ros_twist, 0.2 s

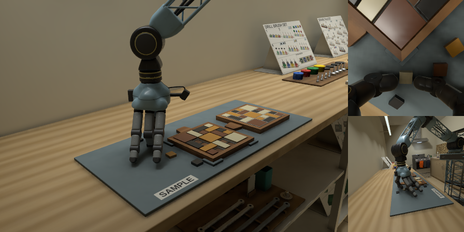R 835 121 17, -1 0 -100, -40 91 1, 23, tips 0 -24 158, 30 124 157, 0 22 160, -30 119 162. Camera 378 738 376, 50 -79 -35, -85 -52 -3

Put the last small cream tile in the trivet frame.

twist: {linear: {x: 0.002, y: -0.001, z: -0.006}, angular: {x: 0.00, y: 0.00, z: 0.00}}
gripper: {position: 0.023}
thumb: {thumb_x: 0.000, thumb_y: 0.000, thumb_z: 0.000}
index: {index_x: 0.000, index_y: 0.000, index_z: 0.000}
middle: {middle_x: 0.000, middle_y: 0.000, middle_z: 0.000}
ring: {ring_x: 0.000, ring_y: 0.000, ring_z: 0.000}
